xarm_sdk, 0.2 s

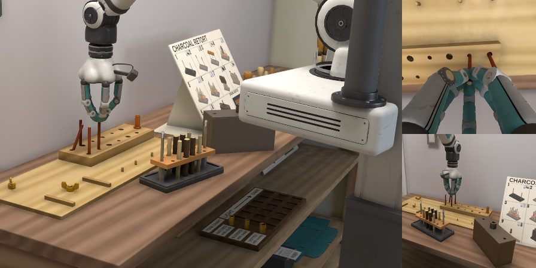R 682 83 123, 0 0 -100, 70 72 0, 3, tips 0 -8 147, 9 -3 147, 6 8 148, -5 8 147, -8 -3 147. Base. Camera -531 1188 580, 60 -75 -29, -77 -64 6
arm.set_servo_cartesian([681.7, 83.2, 123.3, 180.0, 0.1, 135.7])
arm.set_gripper_position(16)
arm.move_thumb(0.0, -8.3, 147.1)
arm.move_index(9.1, -2.6, 147.2)
arm.move_middle(5.7, 8.5, 147.6)
arm.move_ring(-5.5, 8.2, 146.8)
arm.move_little(-8.5, -2.7, 147.1)
base.move(0.0, 0.0, 0.0)

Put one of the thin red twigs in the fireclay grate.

arm.set_servo_cartesian([670.9, 82.7, 147.7, 180.0, 0.1, 136.4])
arm.set_gripper_position(0)
arm.move_thumb(0.0, -0.7, 142.8)
arm.move_index(-0.4, 0.5, 141.4)
arm.move_middle(-1.2, -0.9, 140.8)
arm.move_ring(0.0, 0.0, 141.3)
arm.move_little(1.6, 1.2, 140.6)
base.move(0.0, -0.1, 0.0)
